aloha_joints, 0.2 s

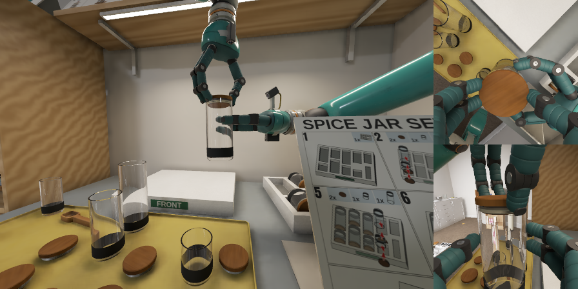R joints 108 78 -100 99 28 52 147, 517 -80 263, 1 100 0, 100 -1 0, 56, tips 0 -40 146, 12 33 147, -12 32 147. L joints 139 26 -78 61 -69 102 0, 515 -68 317, 0 3 -100, 40 -92 -3, 51, tips 0 33 144, 12 -35 146, -12 -35 146. Torso joints 395. Base. Camera 188 -13 237, 99 -14 -8, -14 -99 0
[2.417, 0.459, -1.370, 1.056, -1.204, 1.776, -0.005, 0.40, 0.000, 0.033, 0.144, 0.012, -0.035, 0.146, -0.012, -0.035, 0.146, 1.882, 1.360, -1.740, 1.732, 0.491, 0.909, 2.568, 0.44, 0.000, -0.040, 0.146, 0.012, 0.033, 0.147, -0.012, 0.032, 0.147, 0.395, 0.000, 0.000, 0.000]

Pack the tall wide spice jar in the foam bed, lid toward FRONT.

[2.418, 0.459, -1.370, 1.056, -1.205, 1.776, -0.005, 0.28, 0.000, -0.005, 0.128, 0.012, -0.001, 0.136, -0.012, -0.002, 0.136, 1.882, 1.360, -1.740, 1.734, 0.491, 0.909, 2.568, 0.31, 0.000, -0.034, 0.145, 0.012, 0.025, 0.146, -0.012, 0.025, 0.146, 0.395, 0.000, 0.000, 0.000]
